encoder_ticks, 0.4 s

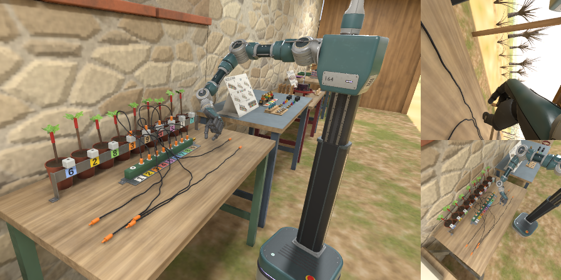R joints 43 88 -86 89 -12 49 2, 410 -383 141, 67 22 -71, -28 96 3, 10, tips 15 29 125, 15 65 126, 7 44 74, -10 40 66, -21 39 60. Torso joints 830. Base. Camera 1205 360 558, -68 -63 -37, -70 72 6
2538,3047,1071,3058,1911,2605,2075,10,15,29,125,15,65,126,7,44,74,-10,40,66,-21,39,60,830,0,0,2048

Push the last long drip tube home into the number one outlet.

2507,3064,1059,3110,2030,2526,1969,10,15,28,124,15,65,125,6,44,74,-10,40,66,-21,39,59,830,0,0,2048
